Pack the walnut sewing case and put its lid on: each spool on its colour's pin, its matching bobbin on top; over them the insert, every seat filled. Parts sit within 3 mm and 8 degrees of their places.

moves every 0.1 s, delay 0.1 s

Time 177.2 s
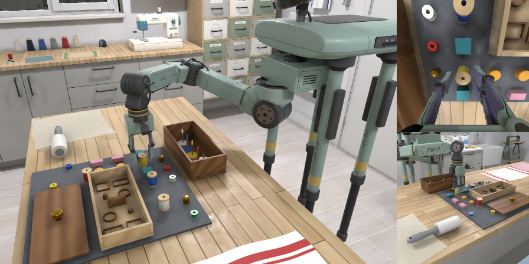C527 R454635473500600500409500460043e492586553

hold
hold
hold
R500500500499500500478
hold
R500500500500500500500
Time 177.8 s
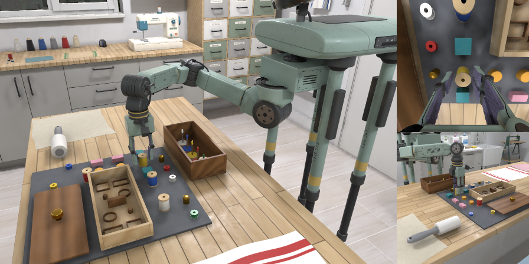C527 R454636473500600500409500460039e492586554

hold
hold
hold
hold
R500500500500500500504
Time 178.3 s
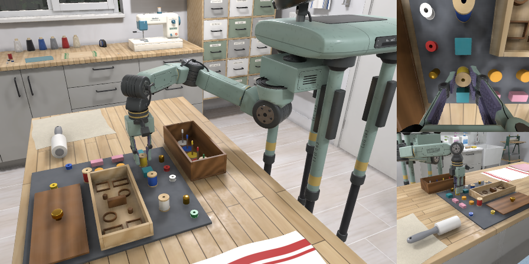C527 R454636473500600500409500460028e492586554

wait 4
R501492500
R503483501
R512474505
R521469509
R529468513
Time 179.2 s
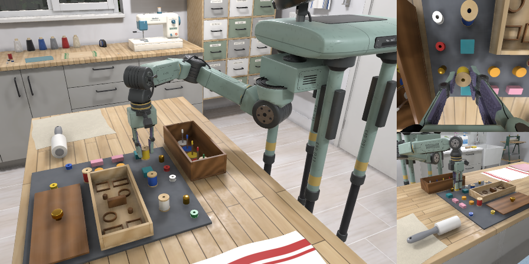C527 R457627474500600500409499460028e493583555

R536468515
R540473516
R544479518
R546488519e526493523
R547495519
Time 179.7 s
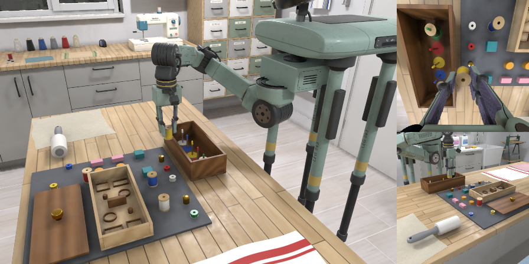C527 R478613483499600500409499460028e504576565

R541505517
R533514514
R520518508
R508516503
R502509500
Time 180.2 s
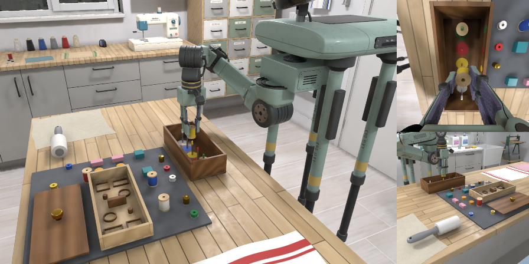C527 R494617490499600500409499460028e515578575

R501503500
hold
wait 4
R500501500
R500502501
R500504501
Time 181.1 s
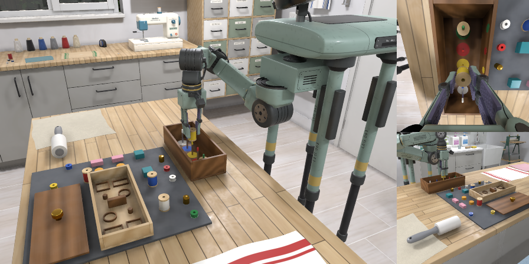C527 R495620490500600500409500460028e515579576

R500504500
R500505500
R500505500
hold
R500501500
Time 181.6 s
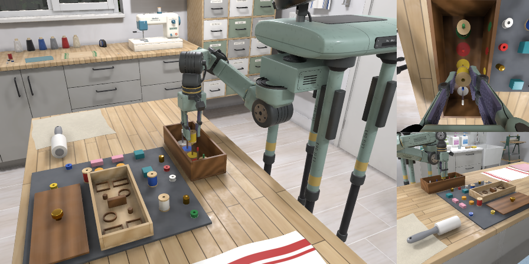C527 R495622490500600500409500460028e515581576

hold
hold
hold
R500508500
R500517500
R500524500
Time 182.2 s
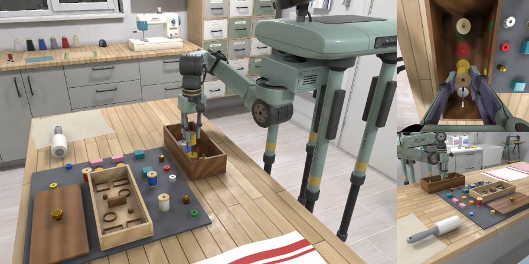C527 R495625490500600500409500459028e515581577

R500526500
R500521500
R500514500
R500508500
hold
